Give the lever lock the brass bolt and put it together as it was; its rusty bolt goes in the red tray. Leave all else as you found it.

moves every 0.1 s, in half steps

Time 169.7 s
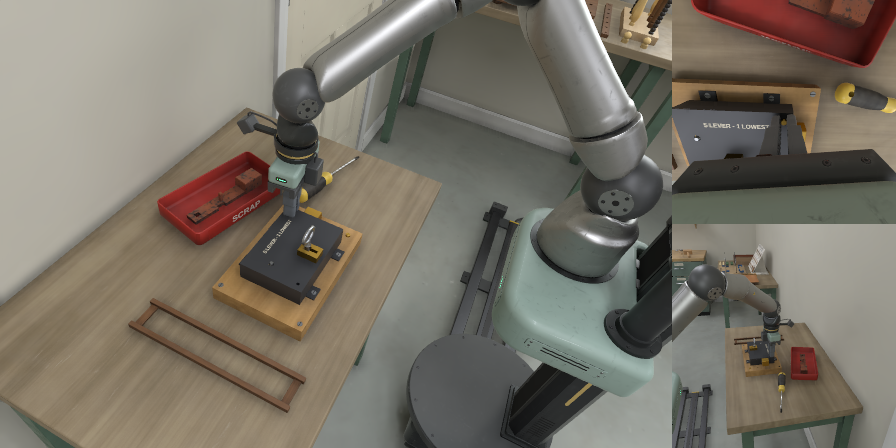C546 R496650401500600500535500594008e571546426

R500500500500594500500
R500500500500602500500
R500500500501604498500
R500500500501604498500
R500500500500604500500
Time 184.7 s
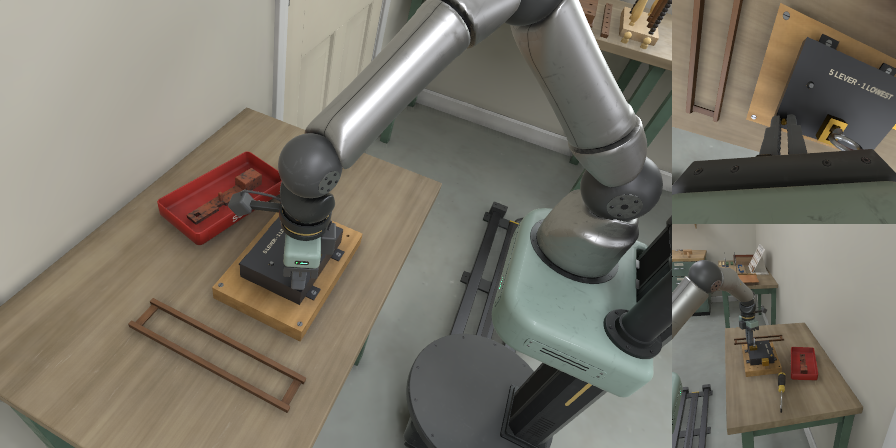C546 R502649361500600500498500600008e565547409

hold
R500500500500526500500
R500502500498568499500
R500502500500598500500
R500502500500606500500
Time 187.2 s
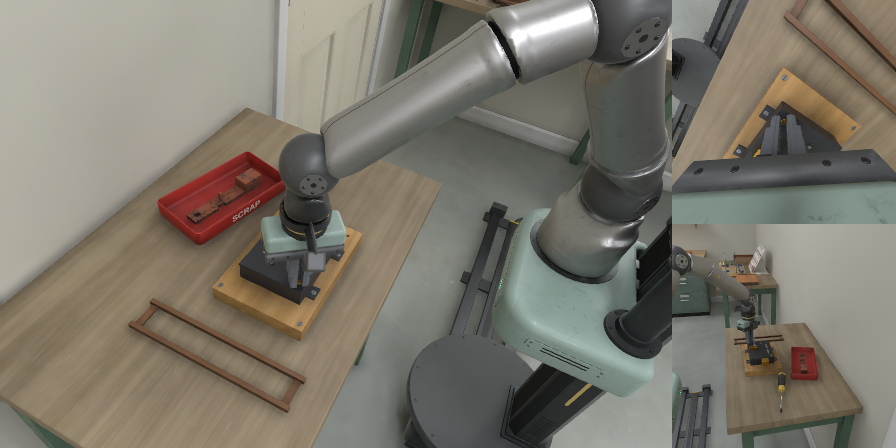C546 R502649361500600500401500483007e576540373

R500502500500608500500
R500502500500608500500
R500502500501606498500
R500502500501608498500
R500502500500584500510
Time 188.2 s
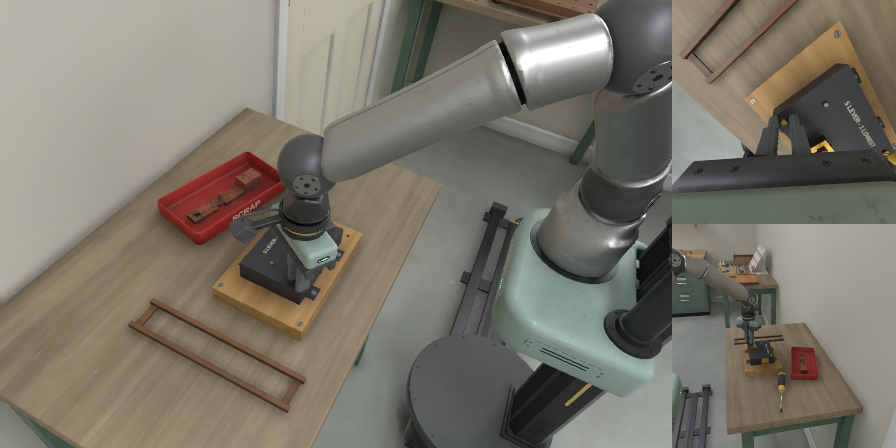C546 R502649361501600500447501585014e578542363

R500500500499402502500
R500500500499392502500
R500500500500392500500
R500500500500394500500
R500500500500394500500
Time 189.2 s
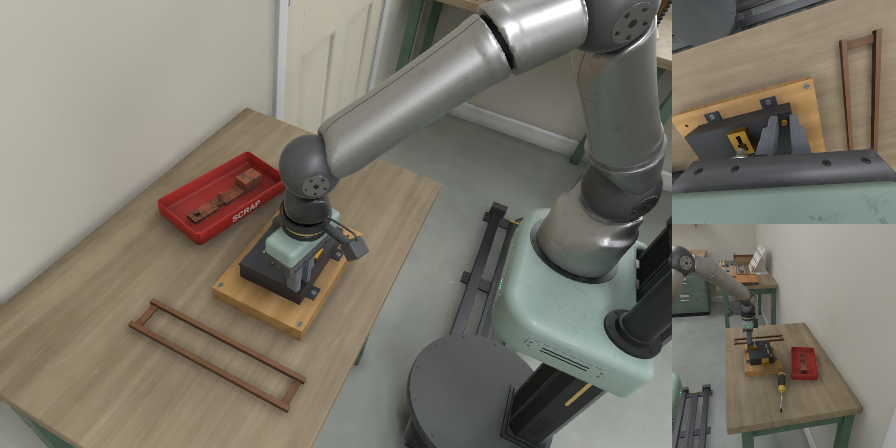C546 R502649361500600500451500413014e574539379

R499500502500394500500
R500500500500394500500
R500500500500392500500
R500500500500392500500
R500500500500394500500
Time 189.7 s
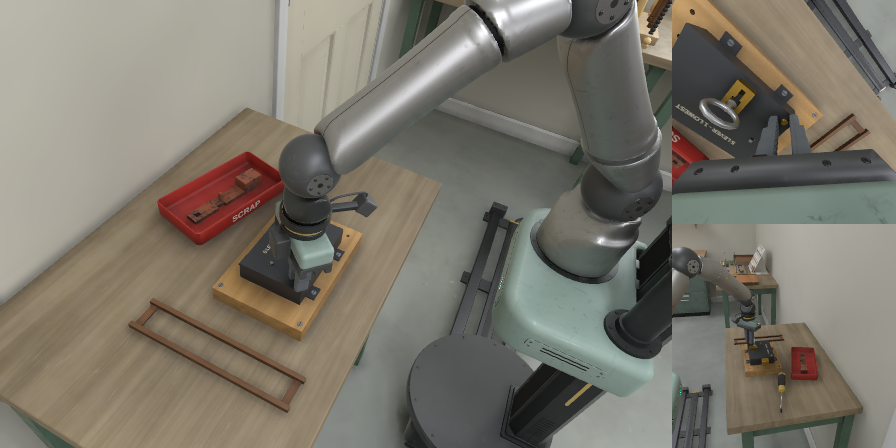C546 R502649361500600500549500413014e572540387

R500500500500394500500
R502500501500392500500
R500500500500392500500
R500500500500392500500
R500500500500394500500
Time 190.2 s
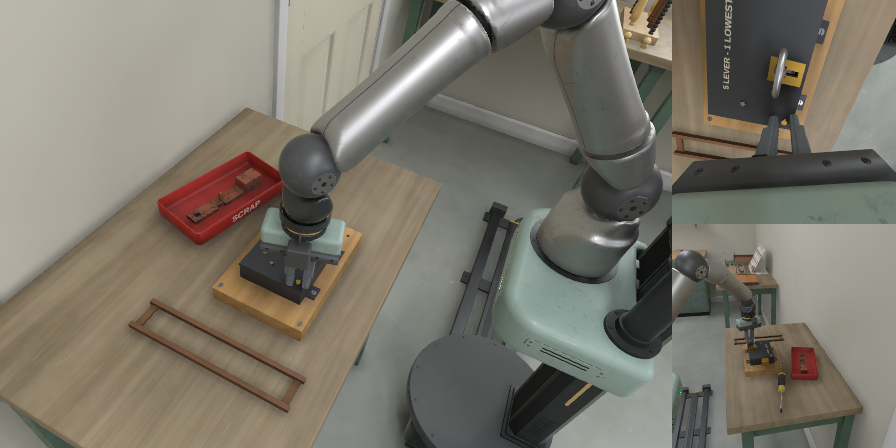C546 R502649361500600500600500497014e570541396

R500502500500394500500
R500502500500392500500
R500500500500392500500
R500500500500394500500
R500500500500394500500
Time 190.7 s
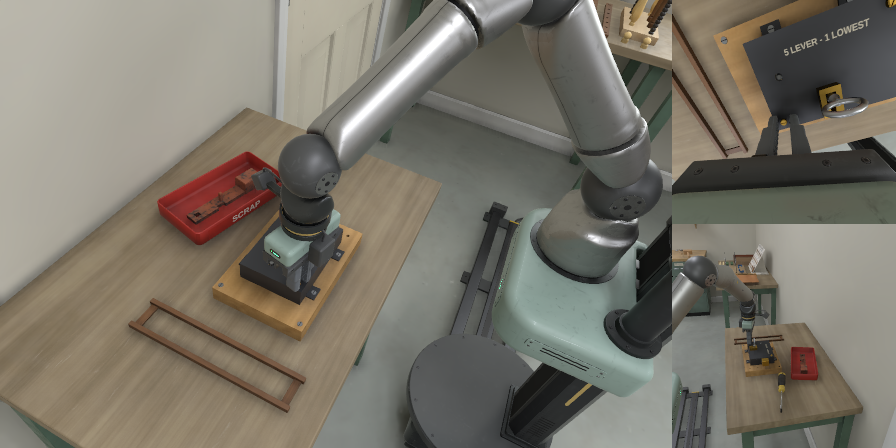C546 R502649361500600500554500584014e566544405

R500500500500394500500
R500500500500418500500
R500500500500460500500
hold
hold
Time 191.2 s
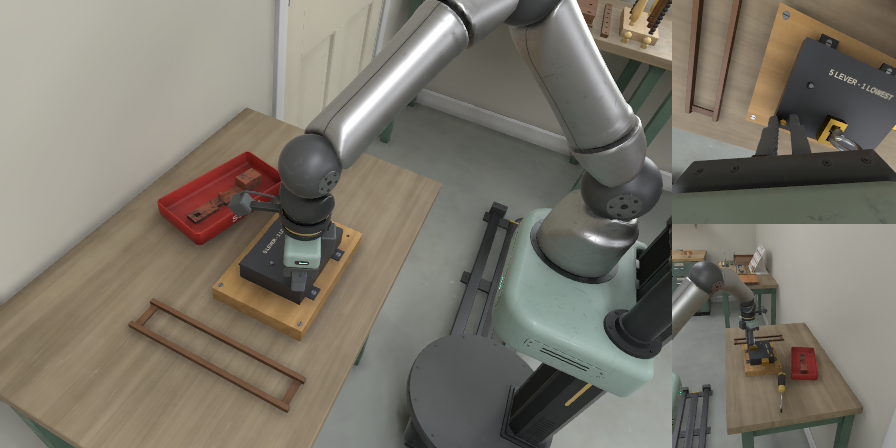C546 R502649361500600500498500600014e564547410

hold
R500500500498502499486
hold
R500500500500500500500
hold
hold
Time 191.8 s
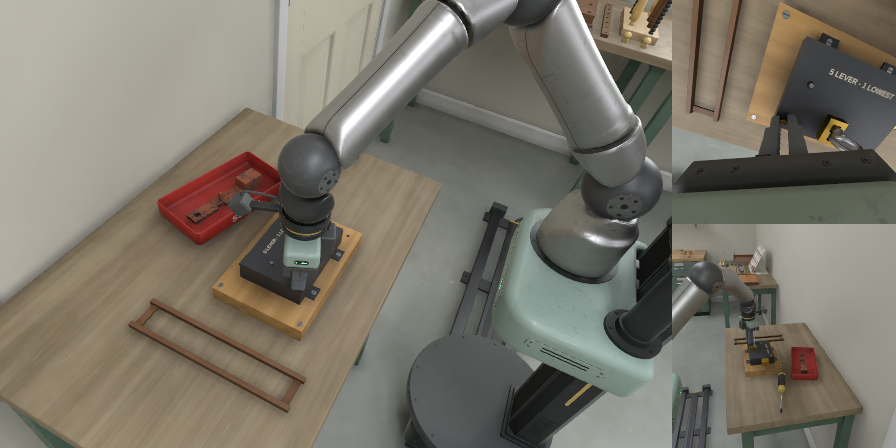C546 R502649361500600500499500600008e564547410

hold
R500500500500524500500
R500500500500568500500
R500500500500598500500
R500500500500606500500
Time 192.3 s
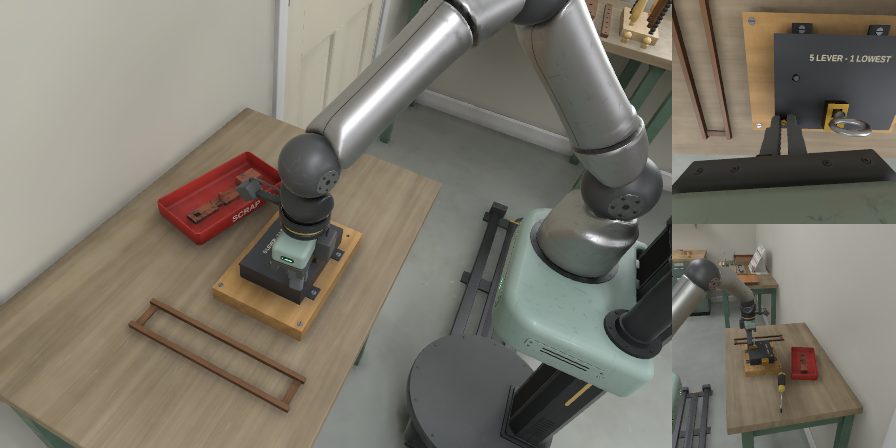C546 R502649361500600499542501591008e566545406

R500500500500608500500
R500500500501608498500
R500500500501608498500
R500500500501606498500
R500500500501606498500
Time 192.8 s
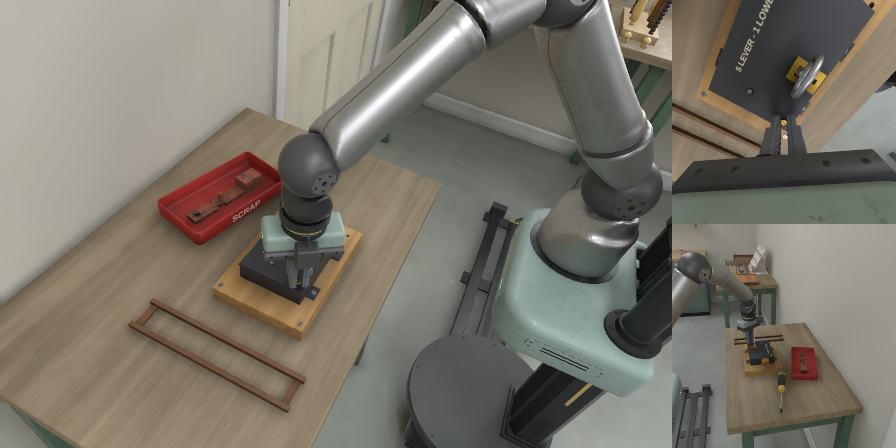C546 R502649361500600499599500511008e569542397

R500500500500606500500
R500500500502608501500
R500500500501608498500
R500500500501606498500
R500500500500606500500
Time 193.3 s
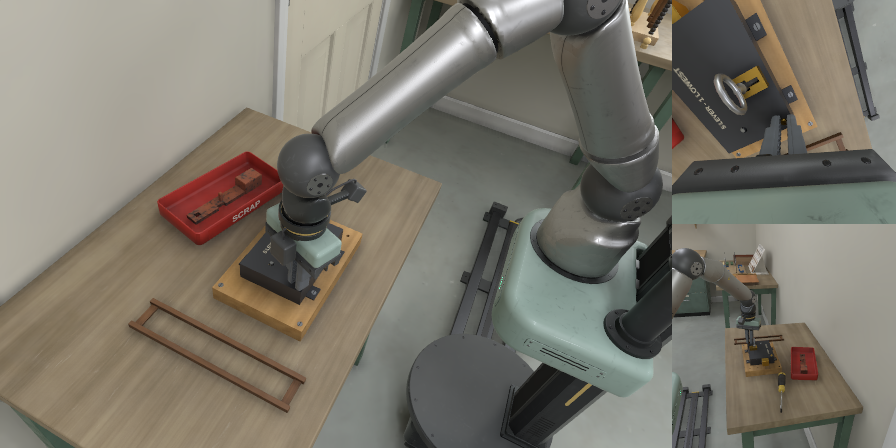C546 R502649361500600500568499427008e572540389

R500500500500608500500
R500500500500608500500
R500500500500606500500
R500500500500606500500
R500500500501608498500
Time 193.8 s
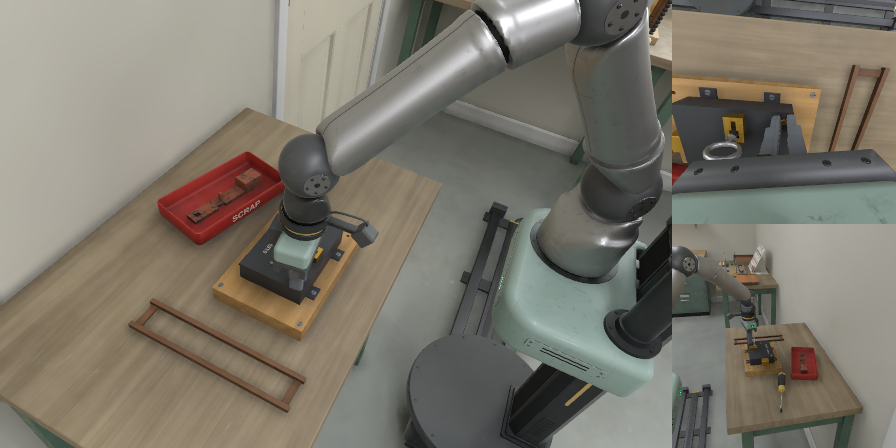C546 R502649361500600499463499407008e574539381

R500500500501608498500
R500500500500606500500
R500500500500606500500e511502464
R500500500500608500500
R500500500500608500500
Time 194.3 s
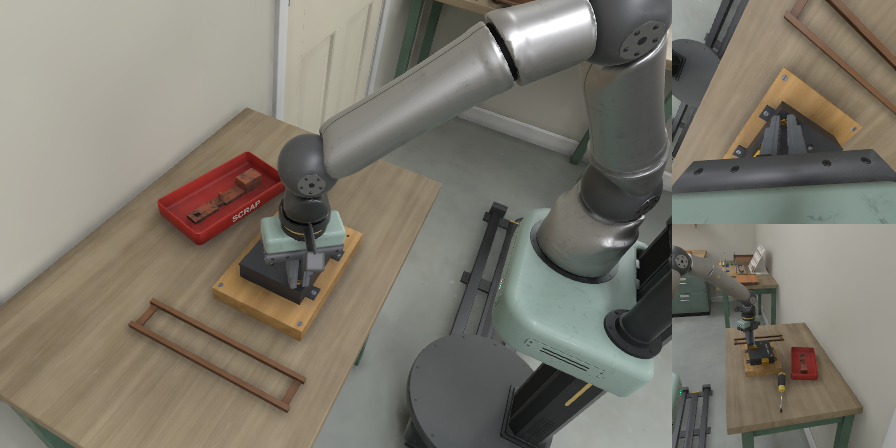C546 R502649361500600499401500484008e576540372

R500500500500606500500
R500500500503606499500
R500500500501606498500
R500500500500608500500
R500500500500584500510
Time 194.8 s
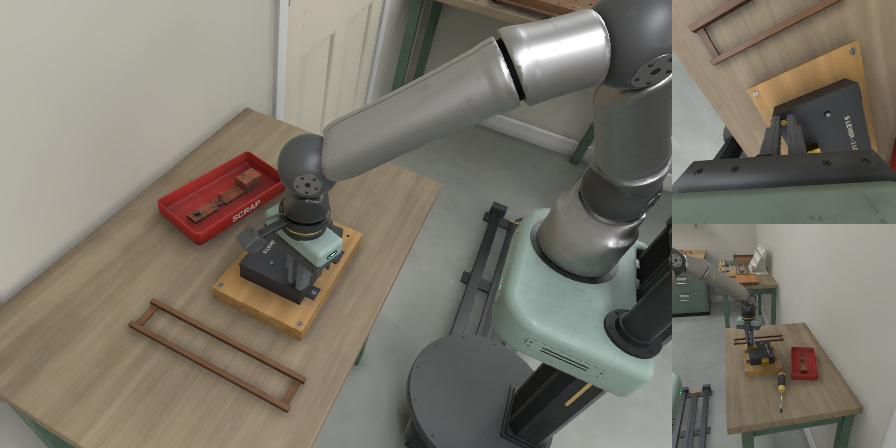C546 R502649361500600499435501576008e578542363

R500500500502538501506
R500500500502508501500
R500502500500500500500
R500502500500476500500
R500500500500432500500
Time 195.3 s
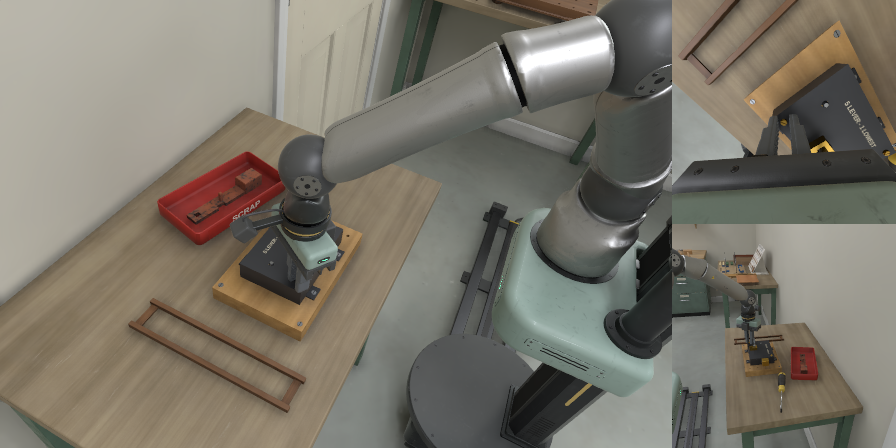C546 R502649361500600500447500585014e579543362

R500500500500402500500
R500500500500394500500
R500500500500392500500
R499500502500392500500
R500498500500392500500
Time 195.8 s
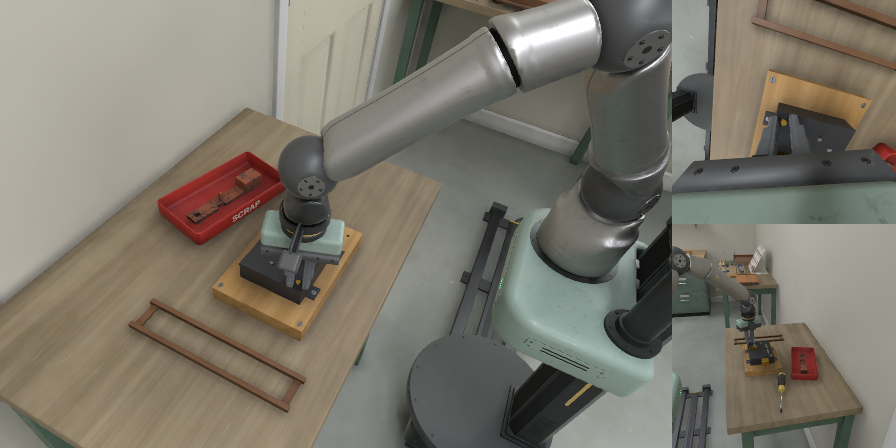C546 R502649361500600500400500498014e576540371

R500498500500392500500
R500500500500394500500
R500502500498394499500
R500500500498392499500
R500500500500392500500
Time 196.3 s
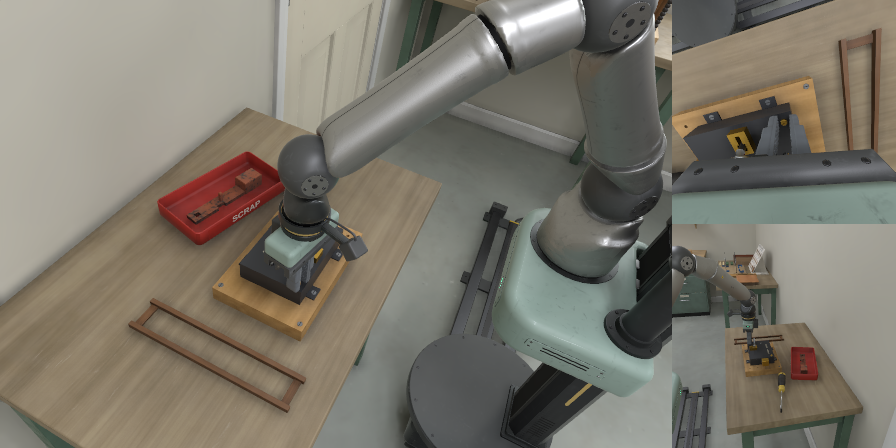C546 R502649361500600500451500413014e574540380

R500500500500394500500
R500500500500392500500
R500500500500392500500
R503500499500394500500
R500500500500394500500
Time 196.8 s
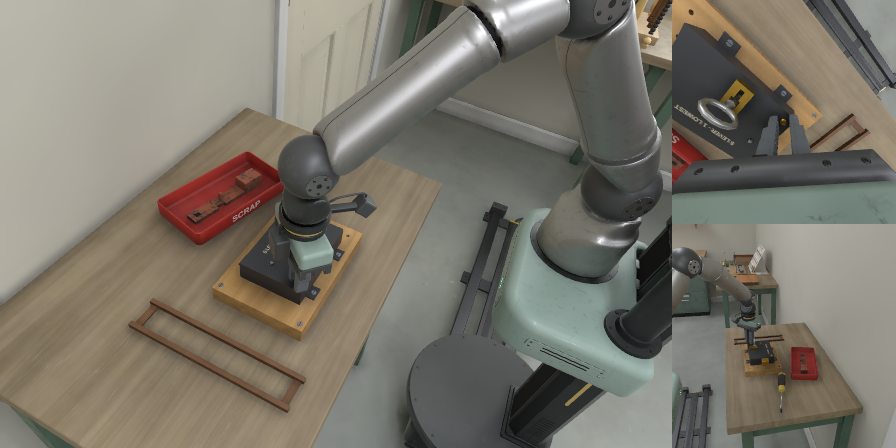C546 R502649361500600500549500413014e572540388

R500500500500392500500
R500500500500392500500
R500500500500392500500
R500500500498394499500
R500500500498394499500
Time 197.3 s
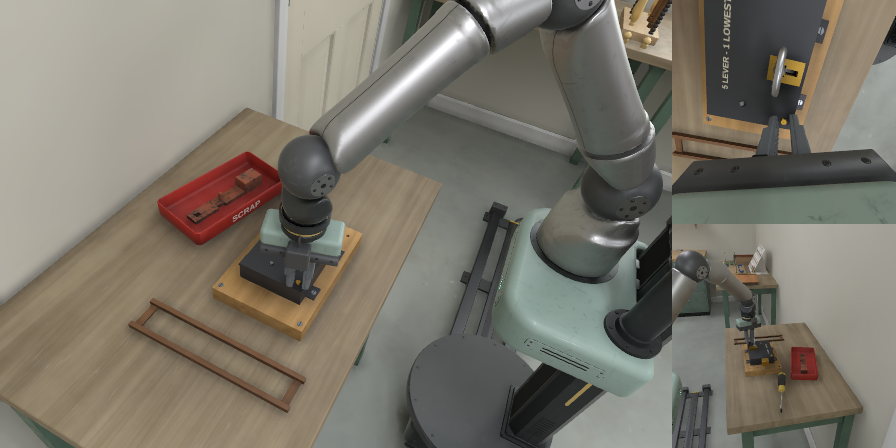C546 R502649361501600500600499497014e569542396

R499500502499392502500
R500500500499394502500
R500502500500394500500
R500502500500392500500e490512525
R500500500500392500500
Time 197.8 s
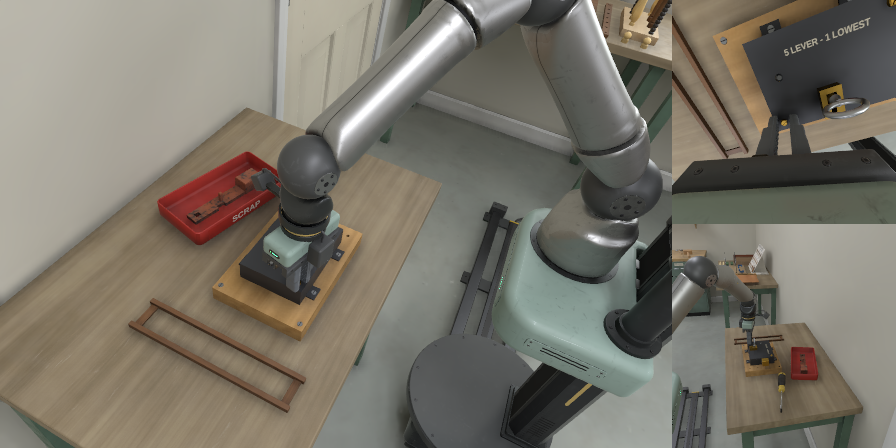C546 R502649361500600500554500584014e566544405

R500500500500394500500
R499500502500418500500
R500500500500462500500
R501500498
hold
